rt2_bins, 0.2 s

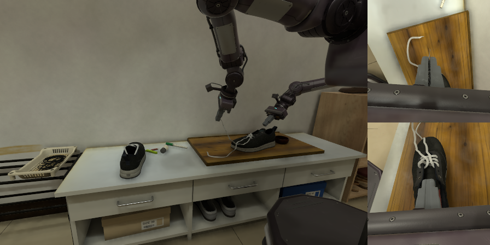R 495 -1 557, -13 76 -64, 99 16 0, 0. L 397 347 628, 46 6 -89, 85 -33 42, 1. Base. Camera -331 704 808, 94 -25 -25, -25 -97 2

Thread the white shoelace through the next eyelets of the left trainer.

0 128 128 128 128 128 128 255 158 132 146 103 132 150 249 128 128 128
